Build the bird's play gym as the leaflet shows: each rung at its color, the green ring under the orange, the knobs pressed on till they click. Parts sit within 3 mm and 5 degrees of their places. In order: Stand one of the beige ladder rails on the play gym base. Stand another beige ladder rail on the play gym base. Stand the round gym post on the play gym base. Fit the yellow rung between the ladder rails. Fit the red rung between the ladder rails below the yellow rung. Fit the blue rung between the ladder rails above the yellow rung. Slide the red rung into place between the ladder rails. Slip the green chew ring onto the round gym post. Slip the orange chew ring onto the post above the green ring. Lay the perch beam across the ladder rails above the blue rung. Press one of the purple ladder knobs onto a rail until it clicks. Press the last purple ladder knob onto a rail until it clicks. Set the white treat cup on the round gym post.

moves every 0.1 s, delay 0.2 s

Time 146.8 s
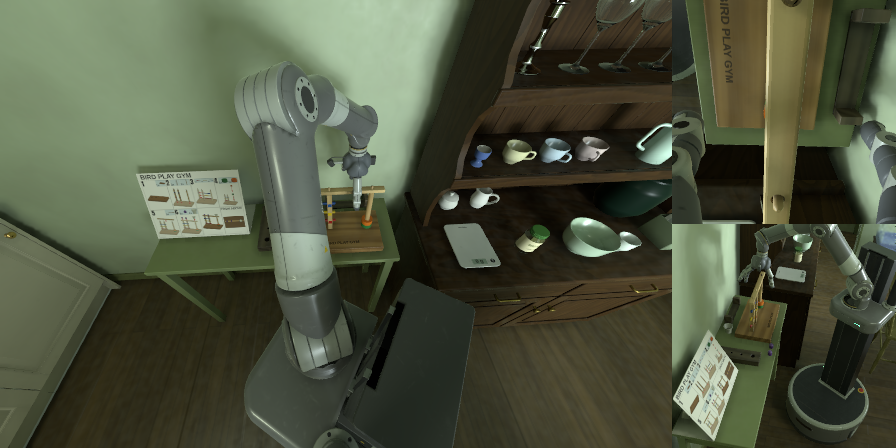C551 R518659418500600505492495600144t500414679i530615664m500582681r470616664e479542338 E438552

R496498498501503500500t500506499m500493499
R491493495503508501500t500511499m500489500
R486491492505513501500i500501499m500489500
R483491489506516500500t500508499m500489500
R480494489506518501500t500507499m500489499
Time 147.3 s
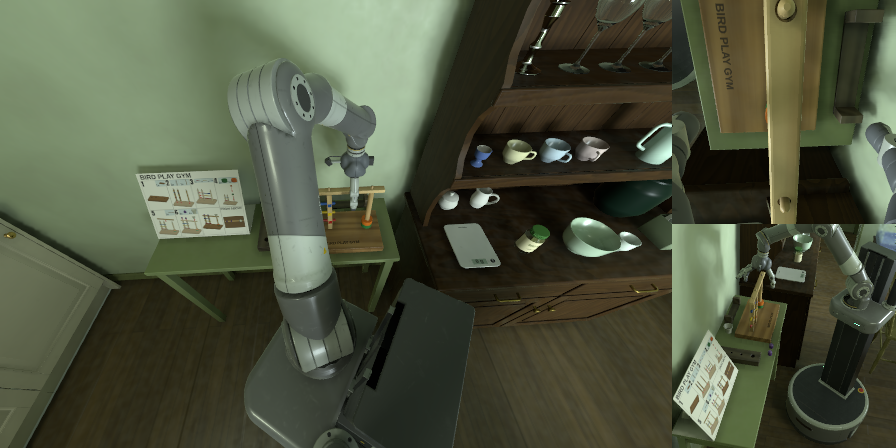C552 R515657417499600508500492600140t500417677i530624657m500580679r470625657e478540335 E438552

R480495489506518501500t500507500m500489500
R481496489506518501500t500507500m500489500
R481497489506518501500t500507500m500488500
R481498489506518501500t500508500m500489500
R481498489506518501500t500508500m500488500
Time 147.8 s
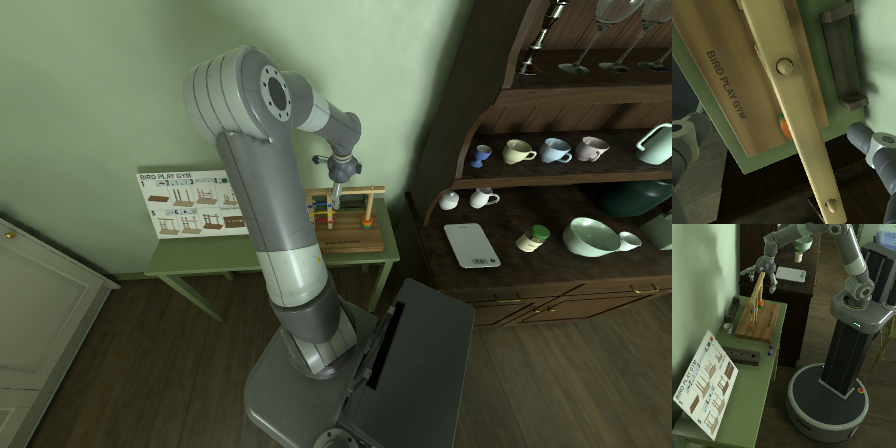C551 R503654410503598521537480591110t500428676i530625657m500561678r470625657e470532320 E438552

R481499489506518501500t500509500m500488500
R481500489506518501500t500509500m500488500
R482501490506518501500t500509500m500488500
R482501490506518501500t500509500m500488500
R482502490506518501500t500510500m500489500e470506483
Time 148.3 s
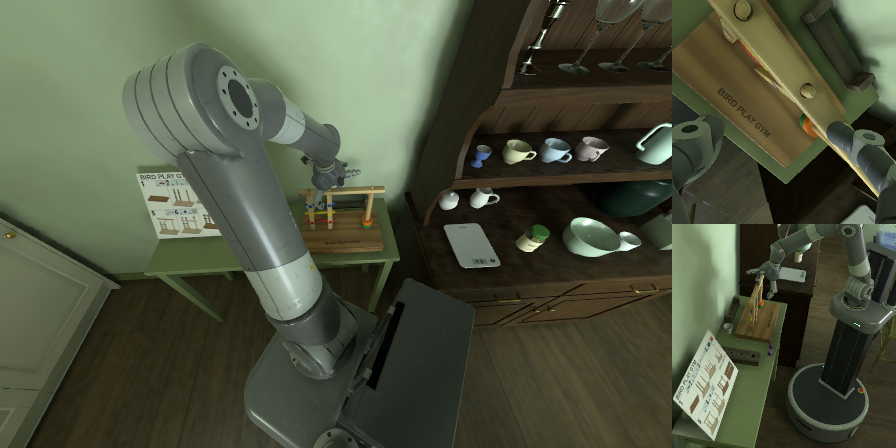C551 R494654405508595529564472572083t500439676i530625657m500545678r470625657e465530310 E438552

R482503490506518501500t500509500m500495500e466509483
R482504490506518501500t500511500m500496500e466511484
R483505491506518501500t500511500e465515484
R484507491506518501500t500512500
R484508491506518501500t500507500
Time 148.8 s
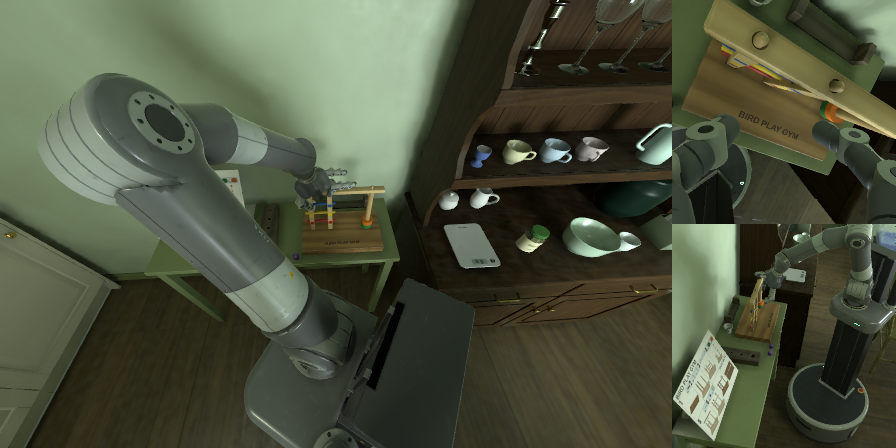C551 R485655400518592536585467542058t500452676i530625657m500534678r470625657e449533300 E438552

R484509491506518501500t500506498i500498502m500489497r500498501
R485510491506518501500t500504499i500501500m500499500r500499500
R485512491506518501500t500507498i500499501m500493498r500499501
R486513492506518501500t500503500i500500499m500505501r500502499
R486515492506518501500
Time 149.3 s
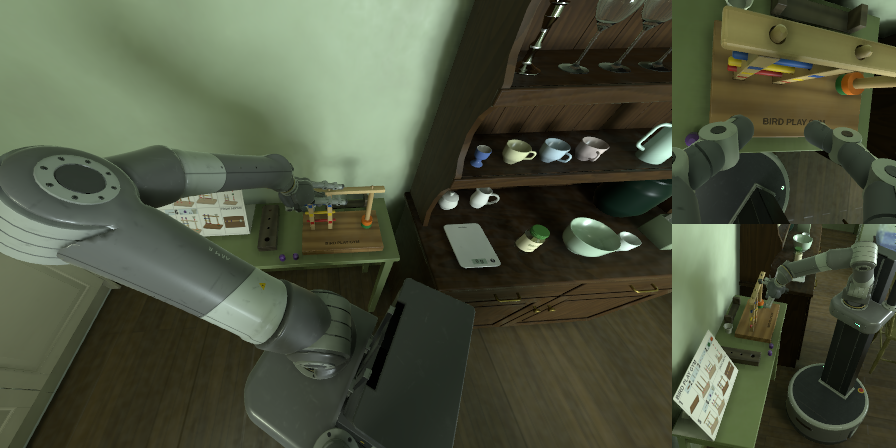C551 R476660394530587539594467502041t500464675i530625657m500528677r470624657e424550289 E438552

R486516493506518501500t500500501i500504496
R486518493506518501500i500505496
R486520492506518502500r500501499
R486524491506518502500
R484529490506518502500i500501499
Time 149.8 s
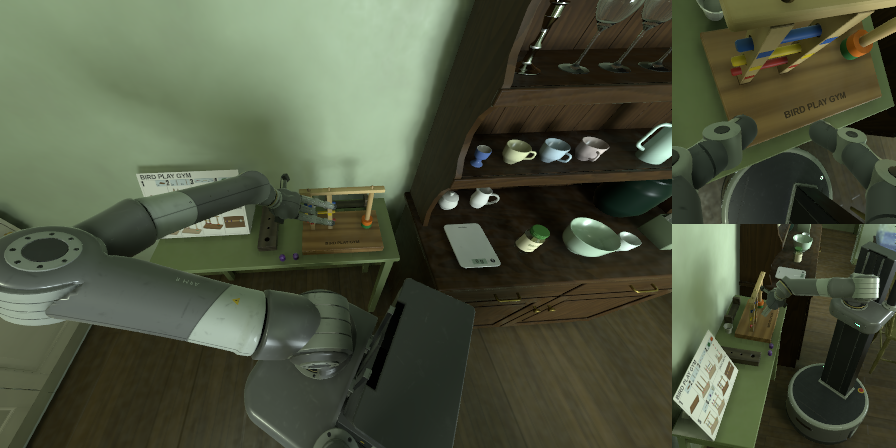C551 R469669391540584537590470469043t500465676i530623659m500532678r470624658e408569282 E438552

R484531489506518502500
R486530489506517503500r500502498
R488529490506517503500
R489529491506518503500
R488529491507518503500
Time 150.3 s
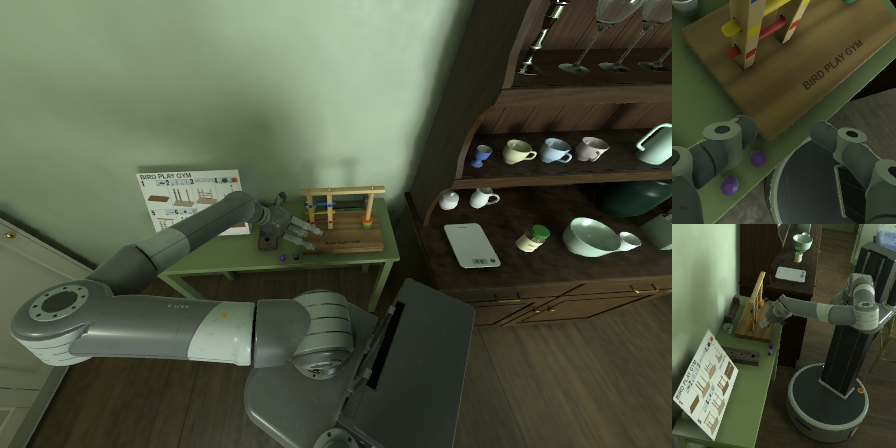C551 R461686384549582531573481434043t500465676i530625657m500532678r470623659e397599274 E438552

R489528491507517503500
R490528491506517503500
R490529492506518503500
R492529493506516502500
R494526494504512502500
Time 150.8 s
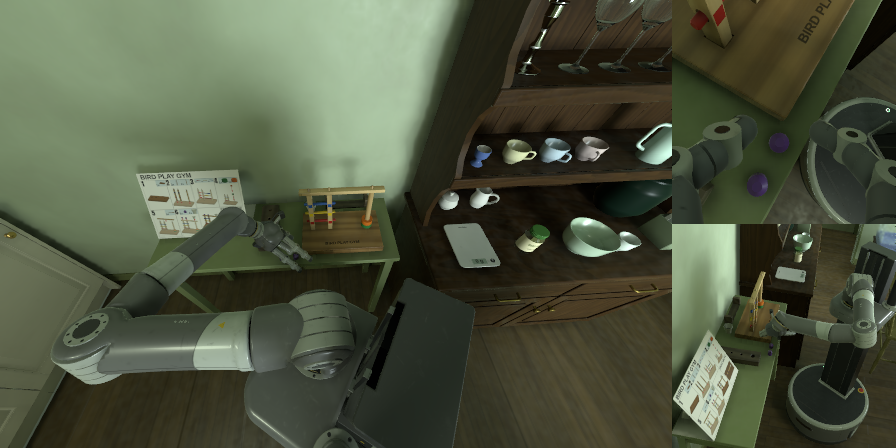C551 R455700379554581524549493413043t500465676i530625657m500532678r470623659e396616270 E438552

R496518496503508502500
R499508499
R500502500
hold
hold
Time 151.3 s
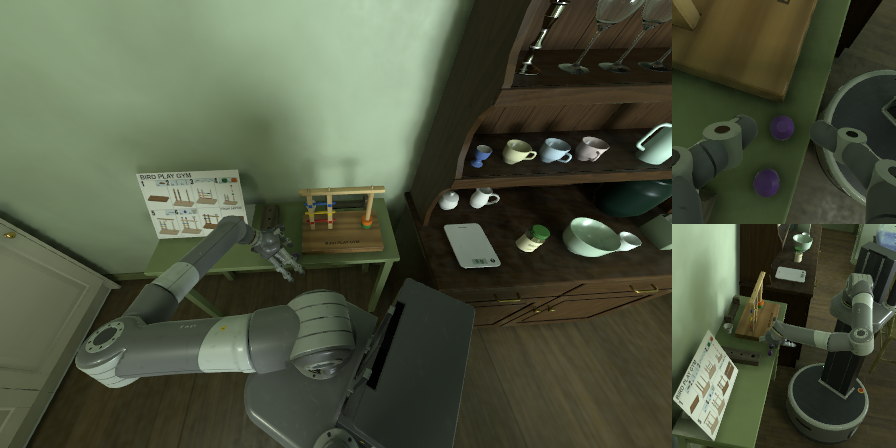C551 R453710377555581520534500406043t500465676i530625657m500532678r470623659e396627270 E438552

R502510501t500505500m500496500r500502498
R504520501
R504523502t500505500m500496500
R503518502t500505500m500496500
R502511500t500505500m500496500
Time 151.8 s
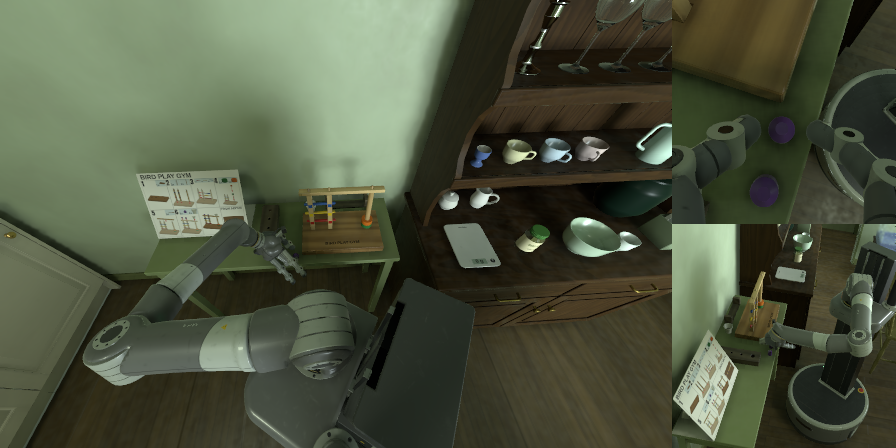C551 R454717378555581520534500406036t500469676i530625657m500528678r470622659e397632271 E438552

Rt500505500m500496500
R500500500t500505500m500496500
Rt500505500m500496500
Rt500505500m500496500
Rt500502500m500499500
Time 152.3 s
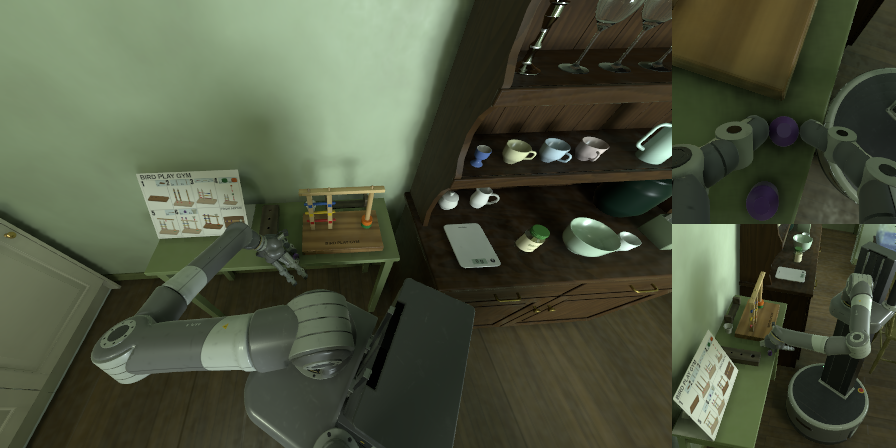C551 R455720378555581520535500406023t500477676i530625657m500523678r470622660e397633272 E438552

Rt500508497i500498502m500487495r500501499
R500499500t500517493i500494505m500473488r500498502
R500491500t500524488i500493506m500463481r500494505
R500481500t500524489i500492506m500465482r500492506
R500477500i500492506m500464482r500492506
R500479500i500492506r500494504
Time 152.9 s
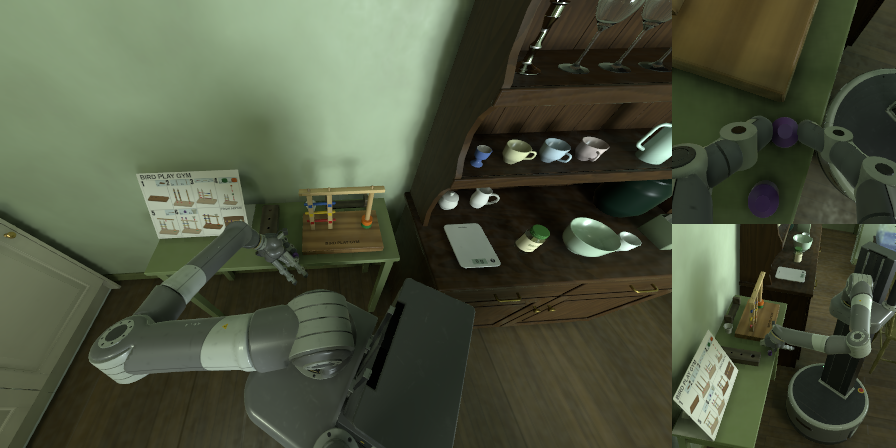C551 R455717378555581520535500406018t500479675i530619662m500520677r470617663e397632272 E438552

R500487500499500500500i500492505r500498501
Ri500492505
Ri500492505r500502498
R500500500i500492505
R500497500
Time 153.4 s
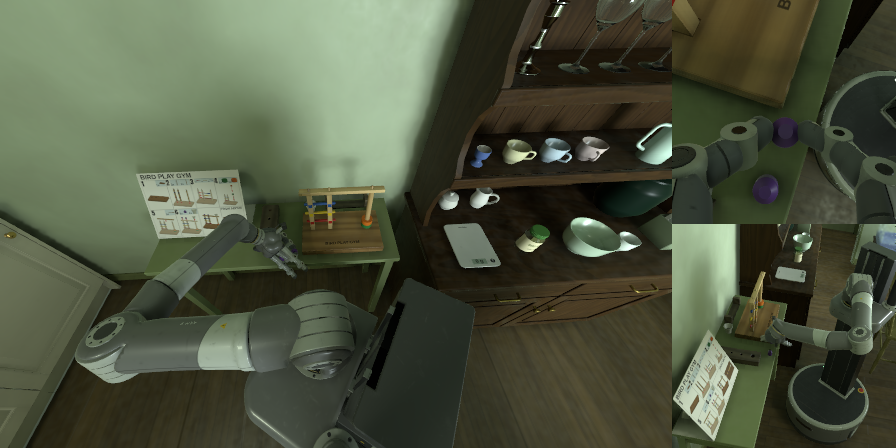C551 R455710378555581520535499406018t500479675i530607670m500520677r470604673e396626271 E438552

R500485502501497501500
R501471504503494502500
R502458506505489503500
R503452508505485503500
R506449510505484503500
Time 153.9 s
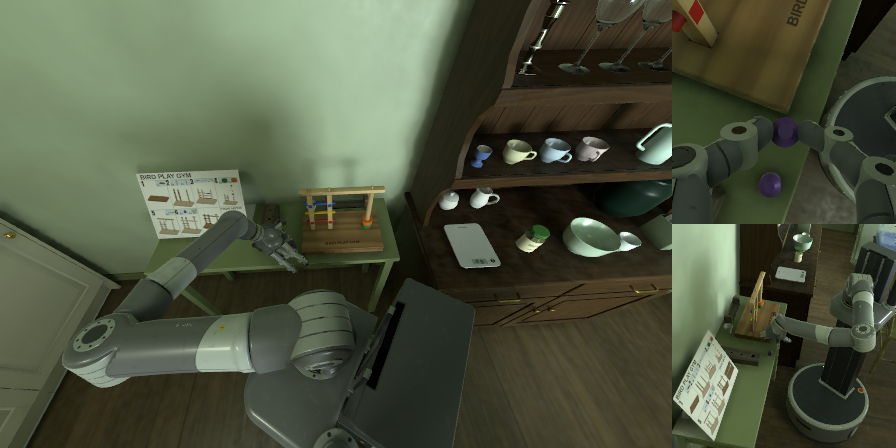C551 R455701379552582526541503409018t500479675i530600675m500520677r470602674e396622269 E438552

R508449510505484503500
R507448508503483501500
R507449507501483499500
R509452513500484497500
R513456522499487496500
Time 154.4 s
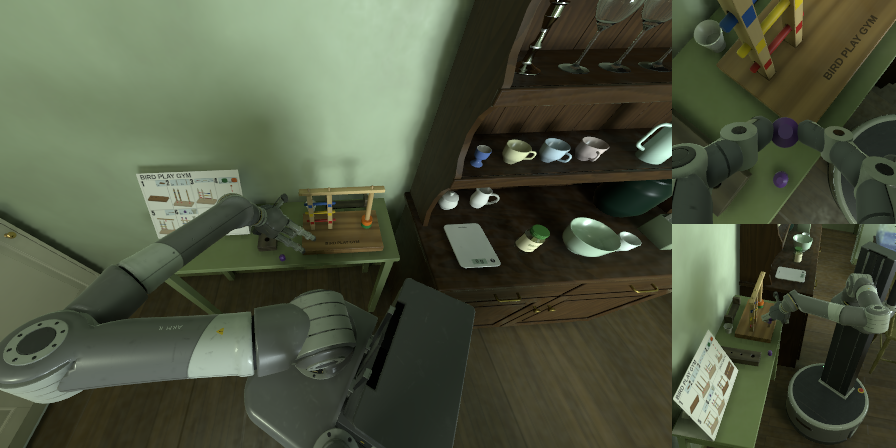C551 R458670385535581547569511429018t500479675i530600675m500520677r470602674e400590263 E438552

R516463532498490496500
R518469538498492496500
R520474542498494496500
R520479541498495496500
R516488534499496497500
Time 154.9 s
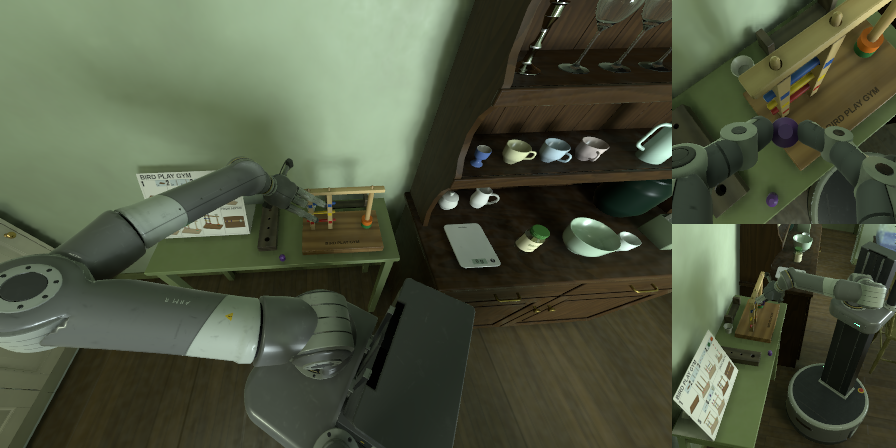C551 R466651400531581550582504442018t500479675i530600675m500520677r470602674e406574274 E438552

R511496525500498498500
R506500512500499499500
R502500503
hold
hold
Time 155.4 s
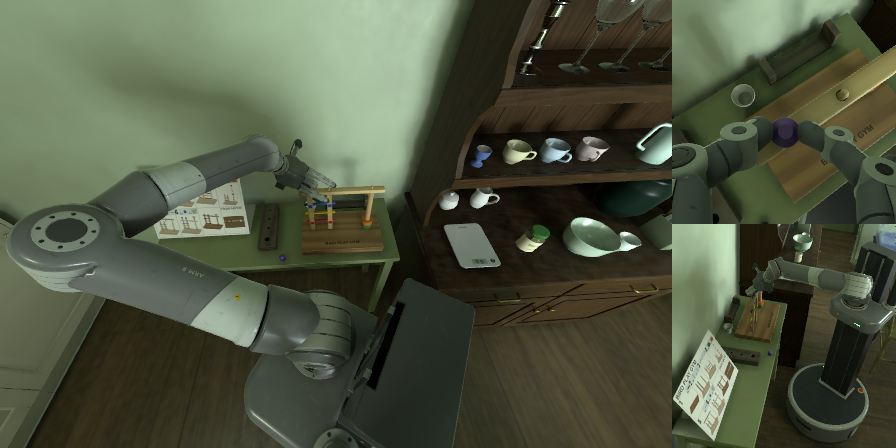C552 R472647414532581549584499446018t500479675i530600675m500520677r470602674e409569292 E438552

hold
hold
R499504500
R499509500
R499514500500499500500
R500516500
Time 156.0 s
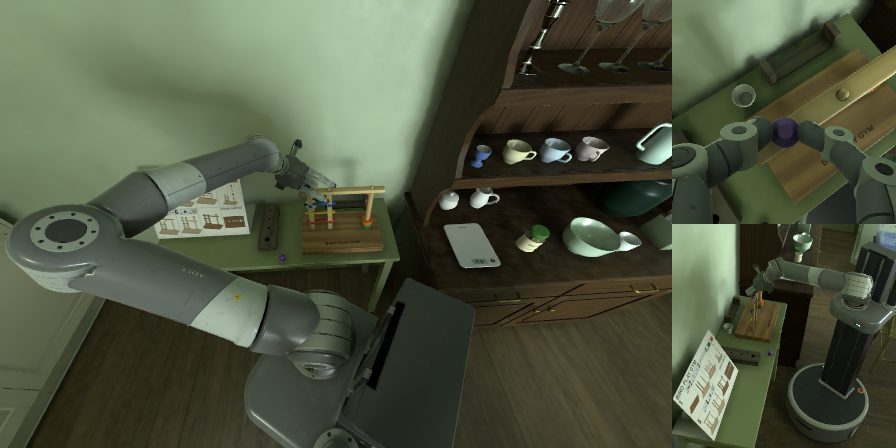C551 R472648414532581550584499447018t500479675i530600675m500520677r470602674e409569292 E438552

R500514500
R500510500
R500510500
R500511500
hold
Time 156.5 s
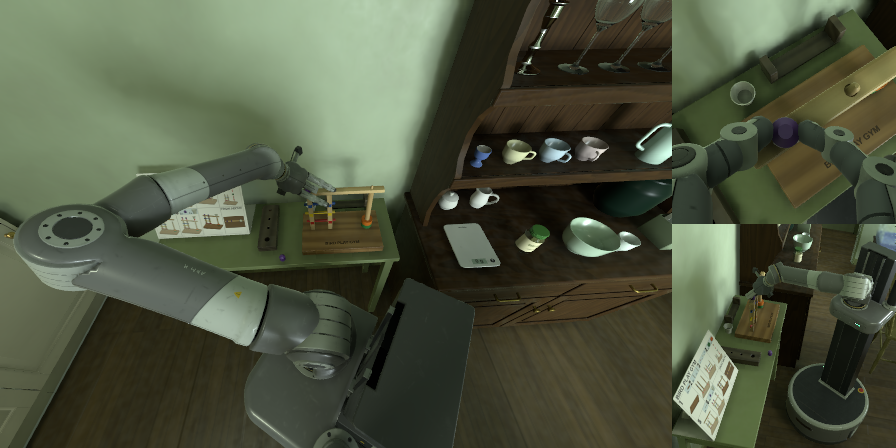C551 R472653414532580551585499447018t500479675i530600675m500521677r470602674e408571294 E438552

hold
R499510500
R499508500
R500505500
R500501501
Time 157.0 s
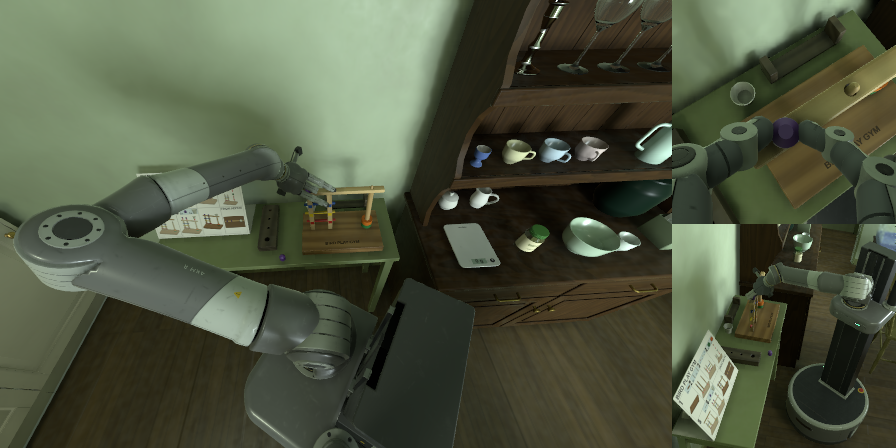C551 R472653414532580551585499447018t500480675i530600675m500521677r470602674e408571294 E438552

R500499501
R500497500
R500497500
hold
hold
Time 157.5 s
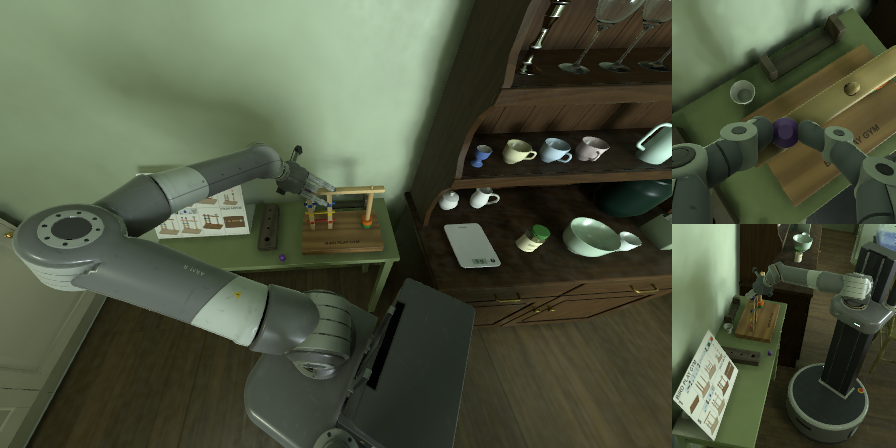C551 R472653414532581550585499447018t500479675i530600675m500520677r470602674e409570293 E438552

hold
R500501500t500512496m500481493r500503498
R500503500t500501500m500499500r500501500
Rt500499500m500501500
Rt500497500m500502500
Rt500496500m500503500
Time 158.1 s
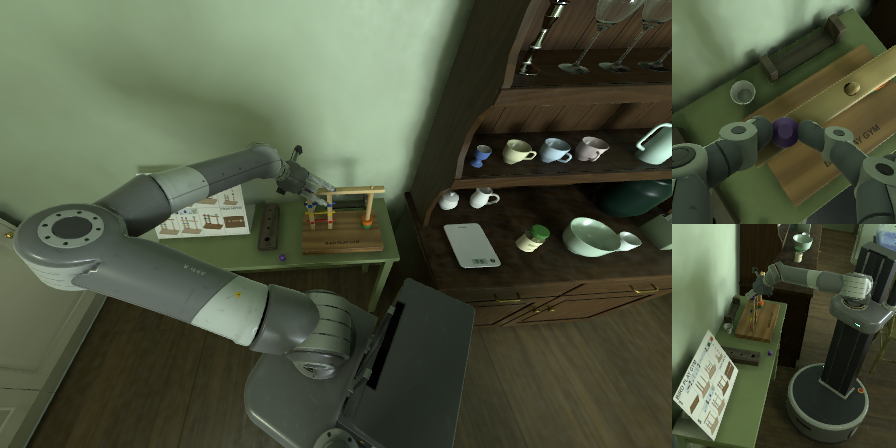C551 R472653414532581550585499447020t500478675i530600675m500522677r470601674e409571293 E438552

R499500498t500499500i500502499m500499500
R494495487t500491500i500511493m500508500r500510493
R488491474t500491500i500518488m500508500r500512492
R482496461t500491500i500518487r500512492
R477506454i500514490r500512491
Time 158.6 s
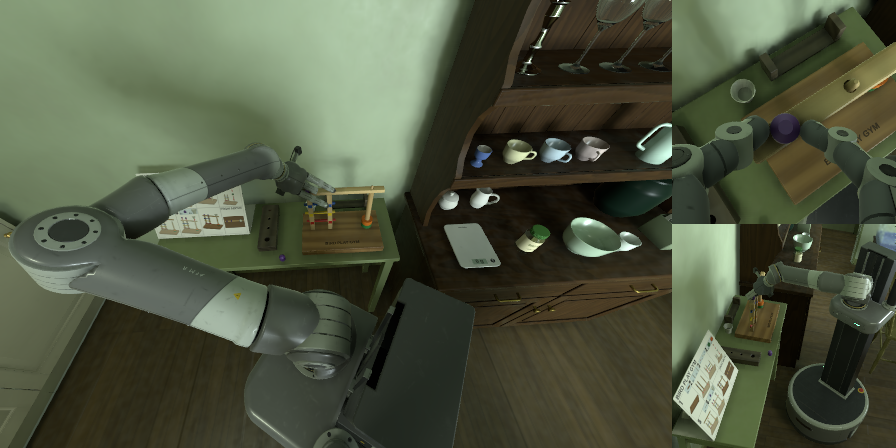C552 R471652411532581550585499447027t500474675i530603673m500525678r470604673e408570290 E438552

R474517455i500508493
R474526459499501499500i500505496r500506495
R475536469r500505495
R475544478
R477549484499501500500r500504497
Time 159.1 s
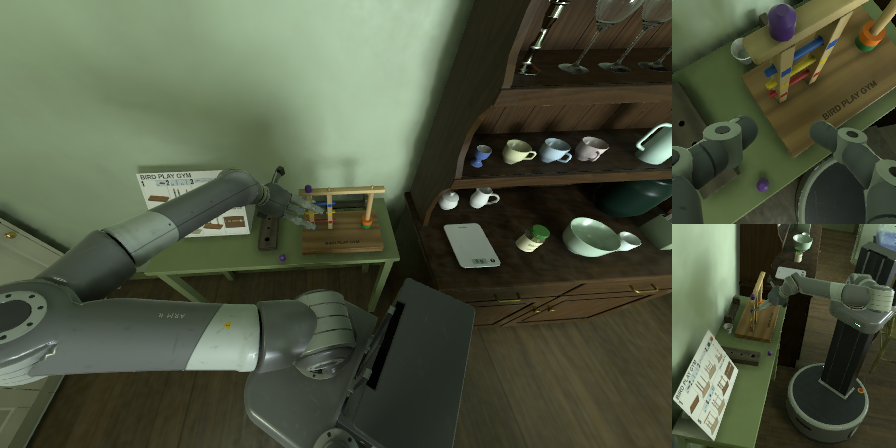C551 R457659387532580550585499447043t500466676i530624658m500532678r470621660e404581261 E438552

R479550487
R480551488500500501500
R483551487
R485552487
R486551489500499501500i500500499
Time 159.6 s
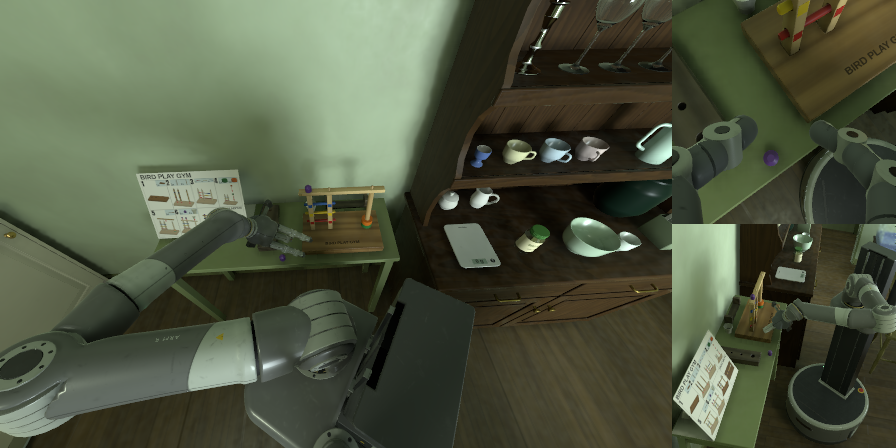C551 R446687379533580550584499446043t500465676i530624657m500532678r470624657e400601253 E438552

R489544492
R494533495i500501499
R497518498
hold
hold
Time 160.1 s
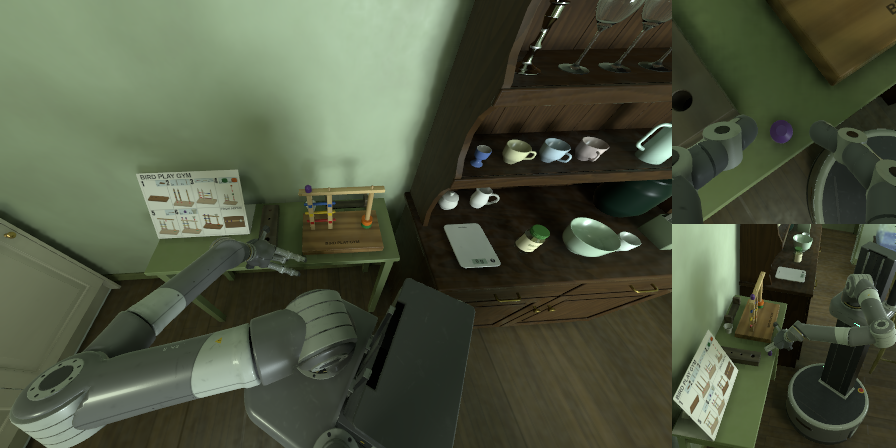C551 R440710374532580550584500446043t500465676i530625657m500532678r470625656e399614251 E438552

hold
R502510501499500501500t500504500m500496500
R503521502
R503522503t500504500m500496500
R501518503t500504500m500496500
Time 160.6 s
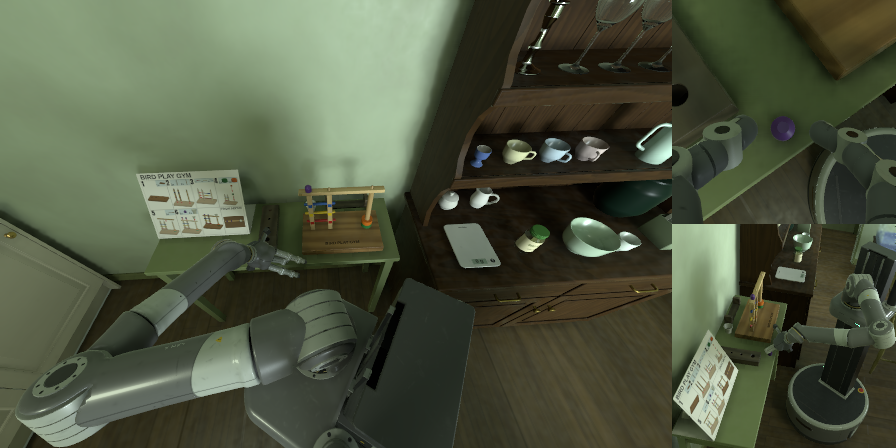C551 R440712374531581549584500446042t500466676i530625657m500532678r470625656e399614253 E438552

R501510502t500504500m500496500
Rt500504500m500496500
Rt500504500m500496500
R500500499t500504500m500496500
Rt500504501m500496501
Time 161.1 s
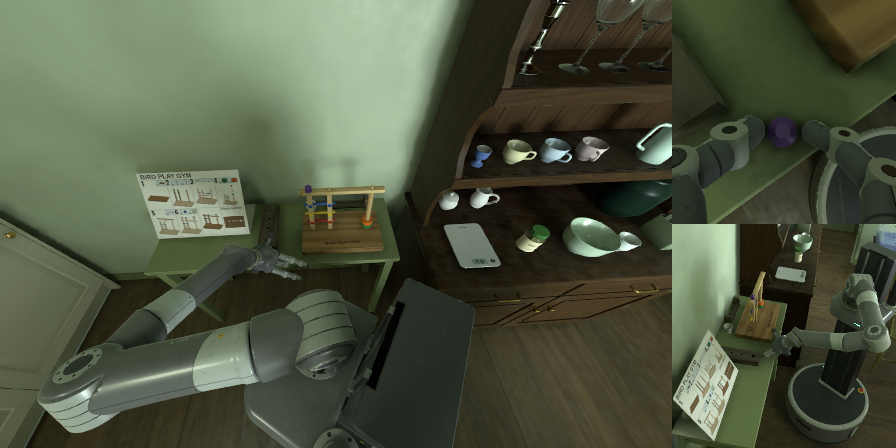C551 R441720375531581549584500446030t500472675i530625657m500525678r470625656e398620255 E438552

Rt500504501m500496501
Rt500504500m500496500
R500499500t500504498i500499501m500492497r500499501
R500491500t500514494i500494505m500478490r500494506
R500481500t500522490i500493506m500466482r500493506
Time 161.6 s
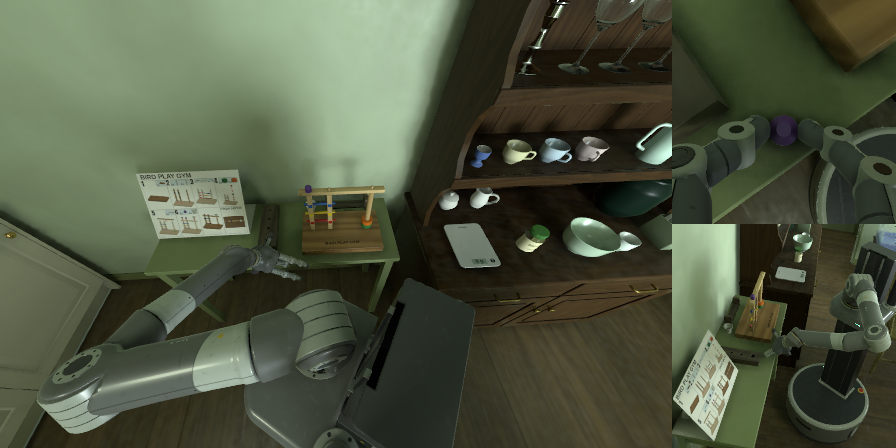C551 R441719375531581549584500446021t500476676i530625657m500521679r470625656e398620255 E438552

R500477500t500524489i500493506m500464481r500493506
R501479501t500524489i500492506m500464481r500492506e501488496
R500487501i500492506m500464482r500492506
Ri500492506r500492506
Ri500492505r500492505
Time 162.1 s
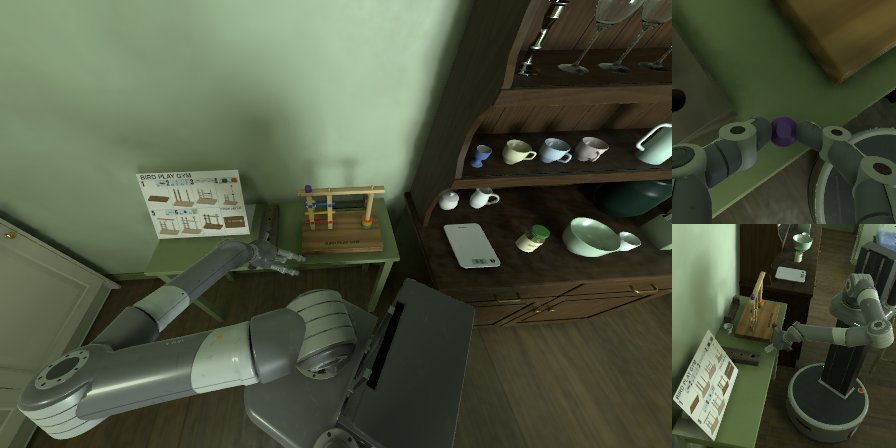C551 R441710375531581549584500446017t500478675i530615665m500519677r470615665e399614254 E438552

Ri500492505r500492505
R501498501
R505488506501499500500i500494503r500493504
R509477512502497500500
R514468520502495501500i500496502
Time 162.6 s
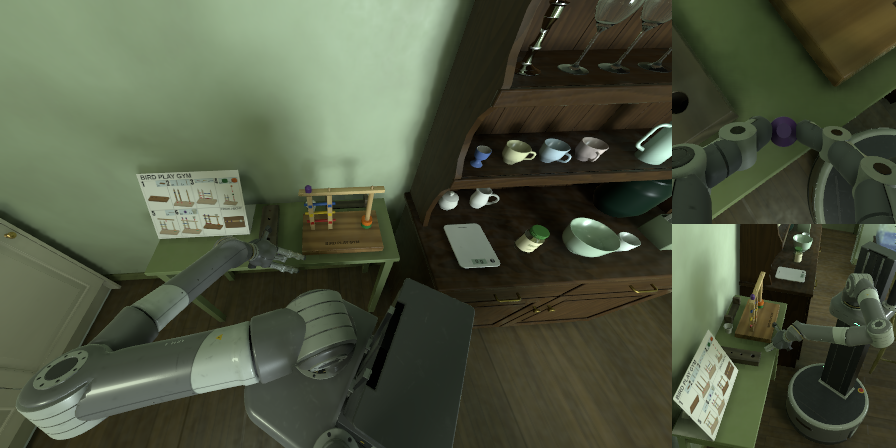C551 R441709376531581549584500447017t500478675i530604672m500519677r470604672e399613254 E438552

R519464526503494501500i500496502r500497501
R521463529503493500500e499478525
R520463528502493500500e500480525
R518461527501492500500i500497501r500497501
R519459525500492500500
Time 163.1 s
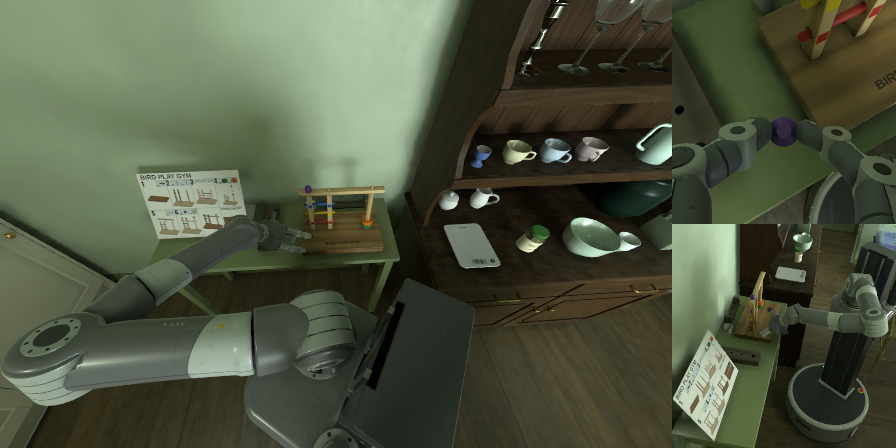C551 R451688390524579556590503457017t500478675i530597675m500519677r470598675e398598266 E438552

R519457520499492500500
R519455515498492500500
R520454508497493499500
R522454504497494499500
R525455502498495500500
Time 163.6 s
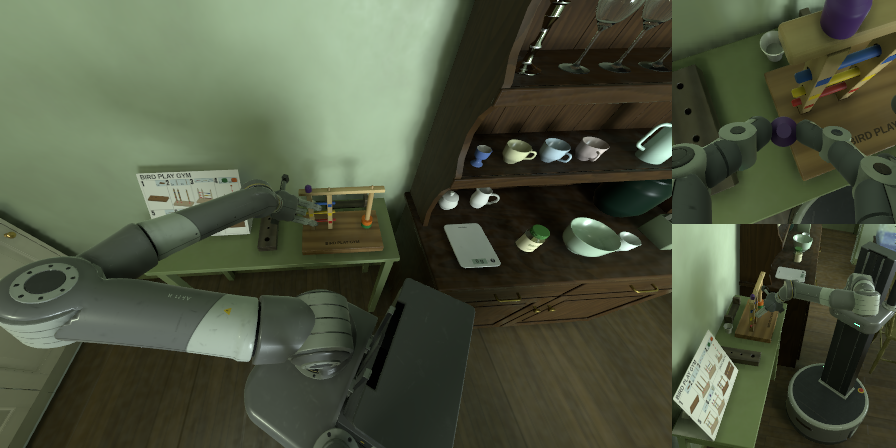C551 R460667400516580557595502470017t500478675i530595676m500519677r470595676e402582278 E438552

R529459504498496500500
R534467510499497499500
R539476517500498499500
R541488523501499499500
R540500526502500499500e518489543
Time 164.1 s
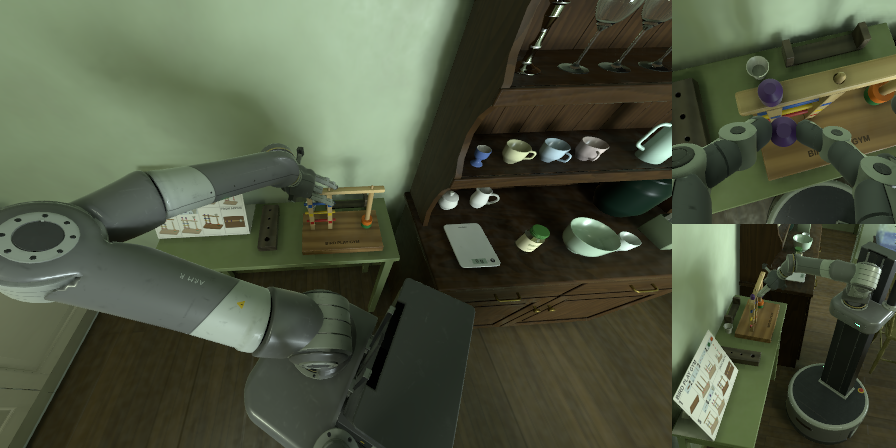C551 R478644405512582556598500478017t500478675i530595676m500519677r470595676e417557288 E438552

R531508523502500499500
R520512516
R509509507
hold
R499501499
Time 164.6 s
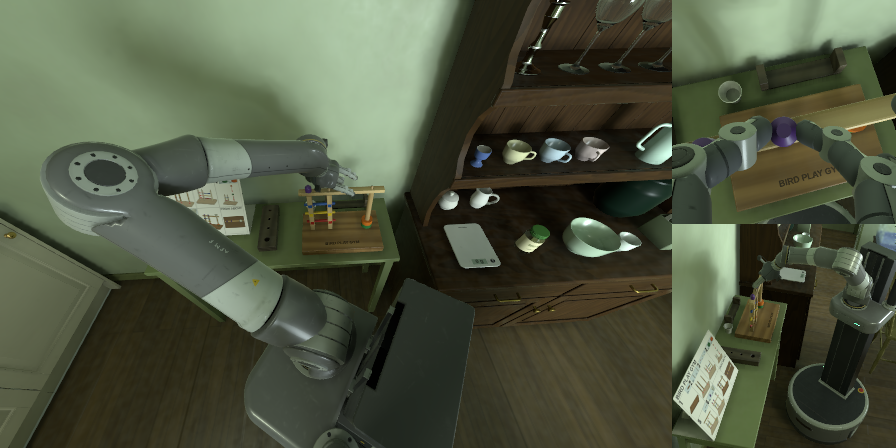C552 R493647414513581557598500479017t500478675i530595676m500519677r470595676e424554305 E438552

hold
R500501501
R500504501501500499500
R499508500
R499513500
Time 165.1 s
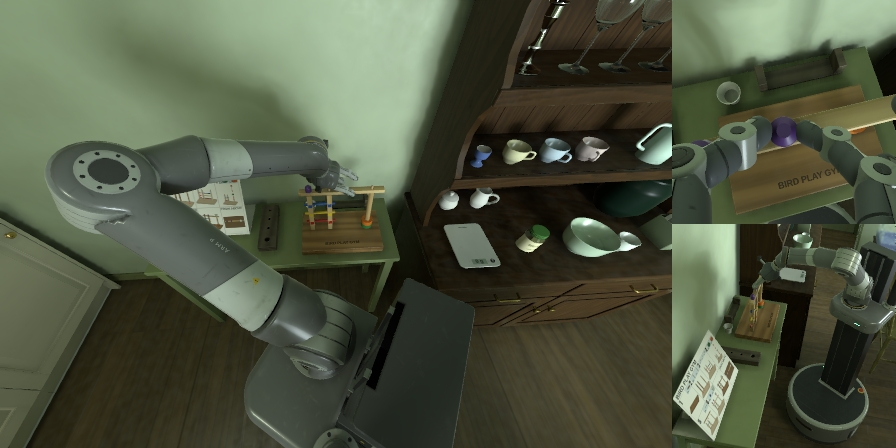C551 R493648415513581557598500479017t500478675i530595676m500519677r470595676e424554306 E438552

R500516501
R500514500
R500510500
R499510499
R499511500
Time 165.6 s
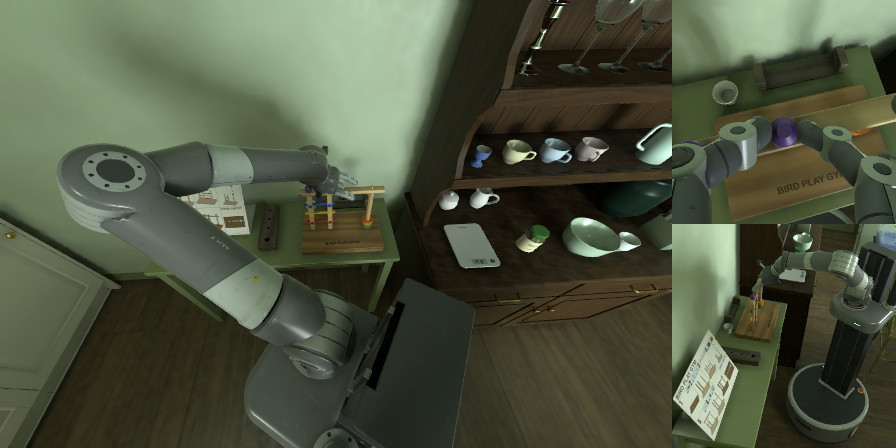C551 R493653415514580559598499479017t500479675i530595676m500519677r470595676e423557309 E438552

R499511501499500500500
hold
R499510501
R499508501
R499505500
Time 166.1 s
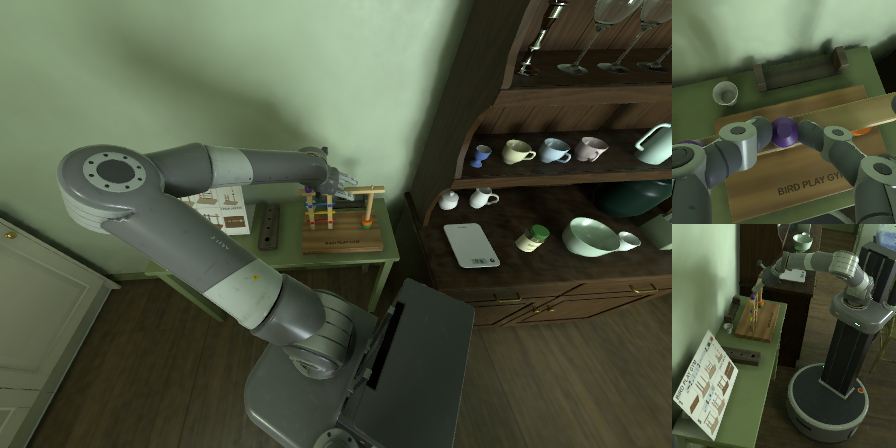C551 R493653415514580559598499478017t500479674i530595676m500520677r470595676e422557309 E438552

R500501500
R500499501
R500497501
hold
hold
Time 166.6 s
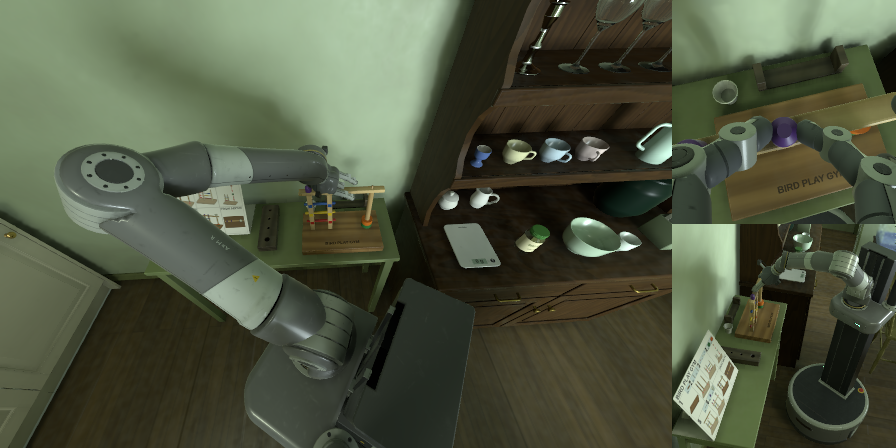C552 R493653415514580558598499479017t500479675i530595676m500519677r470595676e423556308 E438552

hold
hold
R499495500
R500492500
R500491500
R500491500
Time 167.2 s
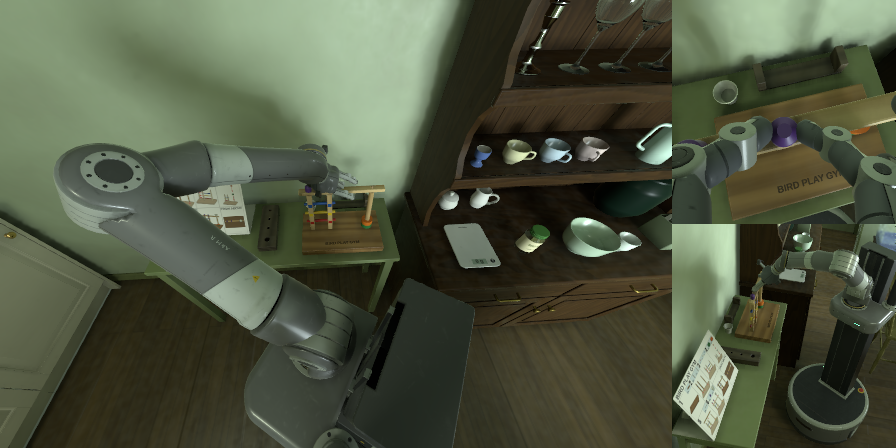C552 R493651415514580558598499479017t500479675i530595676m500519677r470595676e423556307 E438552

hold
R500498499
hold
hold
R500502500
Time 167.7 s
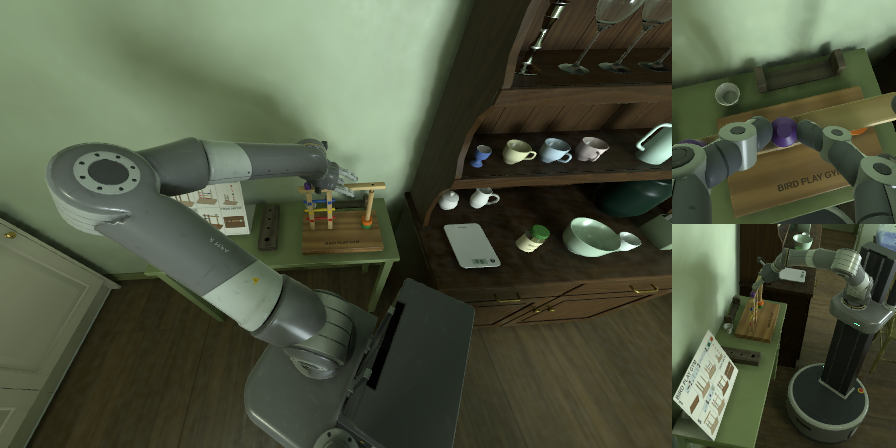C551 R493649415514580558598499479017t500479675i530595676m500519677r470595676e424555306 E438552

R500506500
R500511499
R500514499
R500513500
R500511500
R499512499
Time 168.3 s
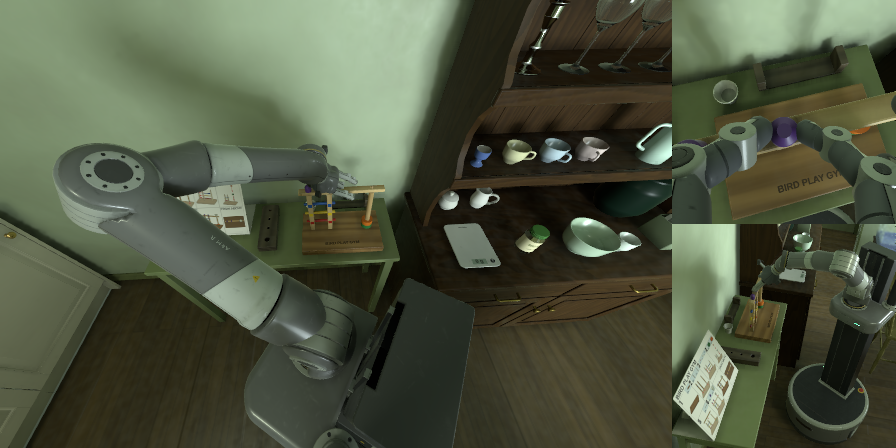C551 R493653415514580558598499478017t500479675i530595676m500519677r470595676e423556308 E438552

R499513500
hold
hold
R499511500
R499509500
R500505500
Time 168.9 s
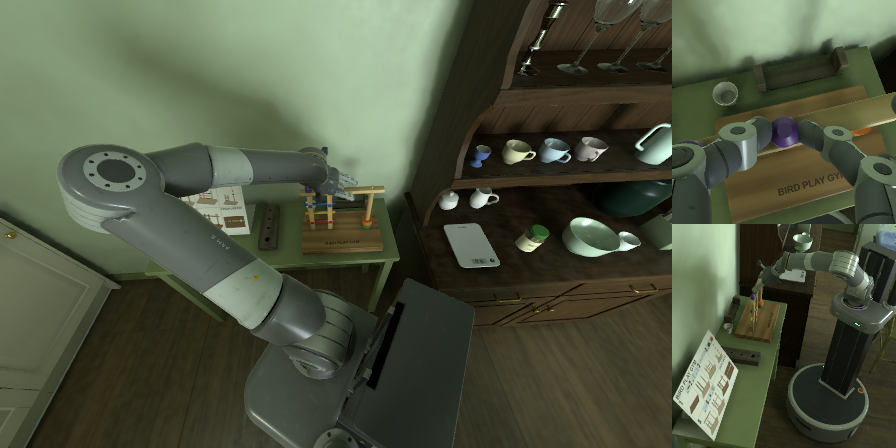C551 R493653415514579559598499478017t500479674i530595676m500520677r470595676e423557309 E438552

R500501501
R500498501
R499497500
R499497500
hold
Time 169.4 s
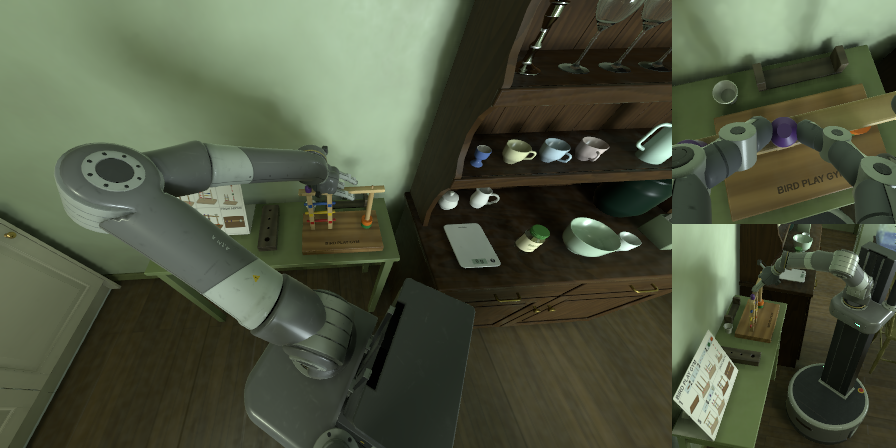C551 R493653415514580558598499479017t500479674i530595676m500519677r470595676e423556308 E438552

hold
R500499500
R500500500t500518493m500472487
R500501500t500506498m500490497
R500503499t500499500m500501500
R500502499t500498500m500502500
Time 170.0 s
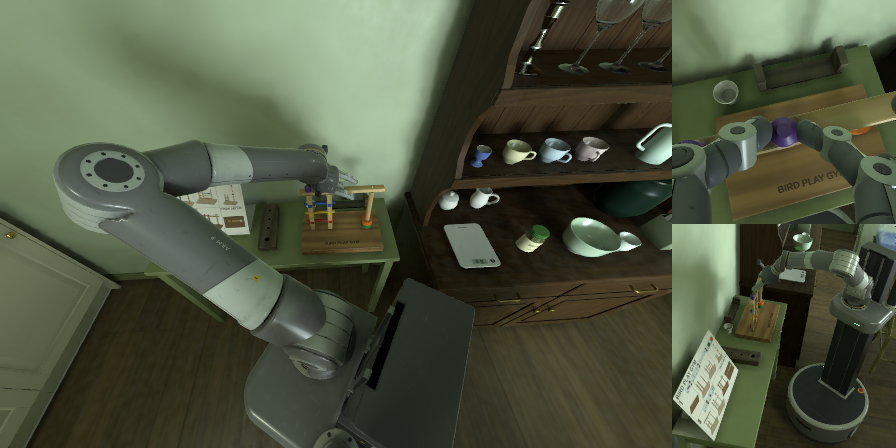C551 R493652415514580558598499479017t500478675i530595676m500519677r470595676e423556308 E438552

Rt500497500m500503500
Rt500496500m500503500
R500498500t500495500i500508496m500505500r500508496
R498485502t500487500i500517491m500512500r500518490
R493473507t500480500i500517490m500519500r500520488
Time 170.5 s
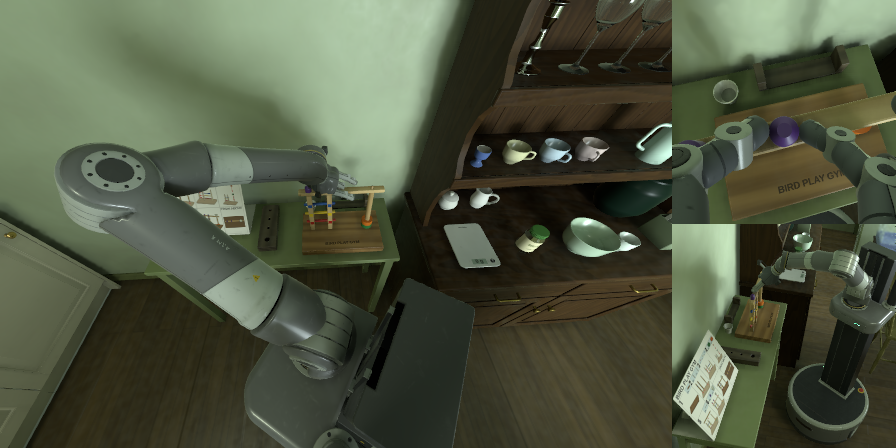C551 R493653415514580558598499479026t500474675i530595676m500524678r470596676e423556308 E438552

R485470519499502500500i500516489m500518500r500518488
R479474531498504500500t500488500i500514489r500512491
R473486540498506499500i500511492r500508493e480534517
R471498543498508498500i500507495
R468509540500507498500r500503498
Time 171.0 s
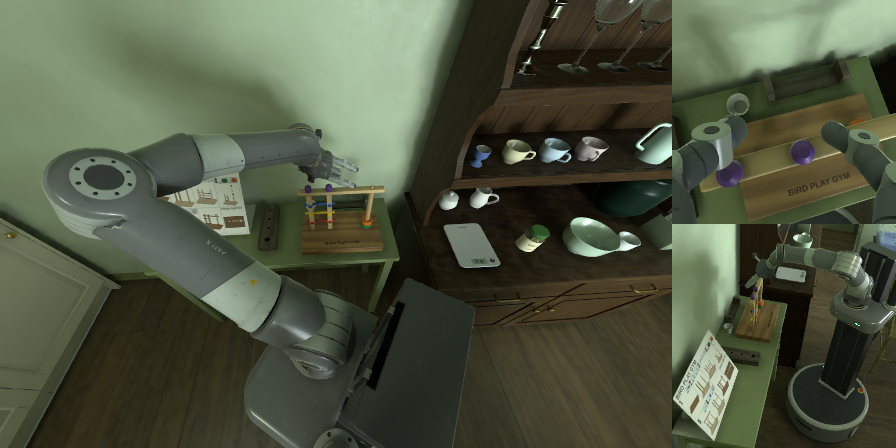C551 R487641423515581557597499476065t500455675i530617663m500544678r470620661e421557306 E438552

R466516537502505499500
R467524531501504499500
R469531526500504500500i500501499
R476540520497506501500
R486546513494508501500
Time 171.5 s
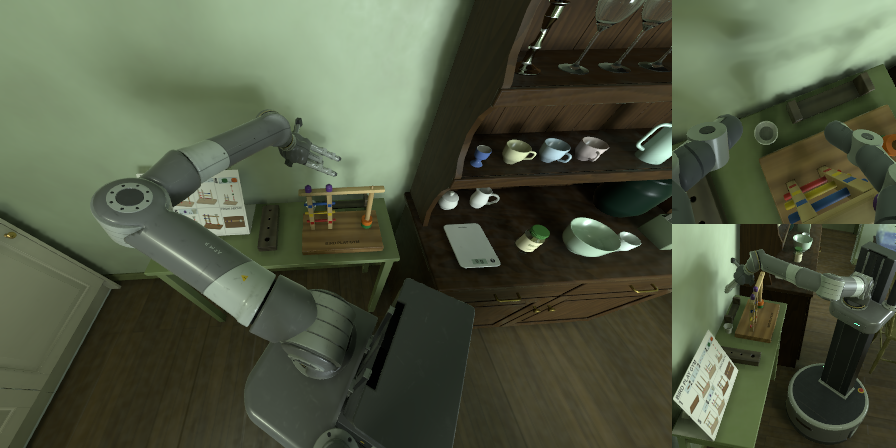C551 R469646443524581553593495464069t500453675i530623658m500545678r470625657e411581317 E438552

R494550508491510502500i500502498e504537525
R499551505489511503500
R503550502488512502500
R506549501487512502500
R507550500487512503500
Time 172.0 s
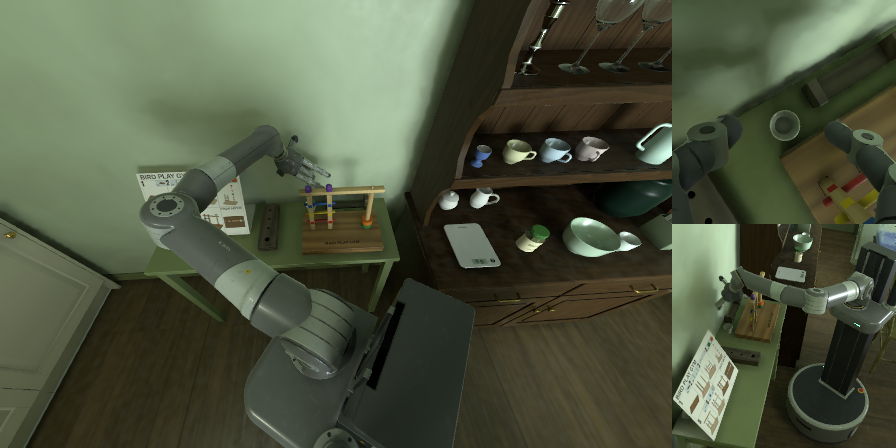C551 R463675450531589534585490448069t500453675i530623659m500545678r470624657e414604334 E438552

R508548499488511503500
R507541499490509502500
R504531499493506501500
R502516499497503501500
hold
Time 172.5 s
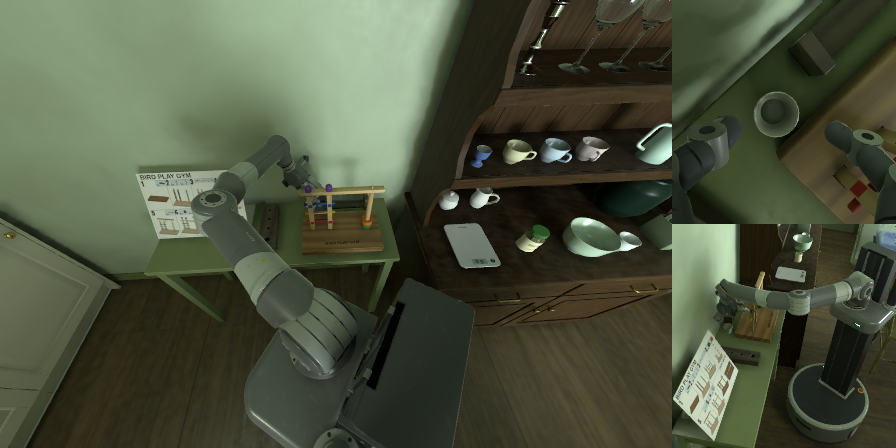C552 R466698449533594508573480435069t500453675i530623659m500545678r470624657e425615347 E438552

hold
hold
R501508501e501508501
R501516500t500504500i500502498m500496500e502513503
R502524500499499501500t500505500m500495500e504513502
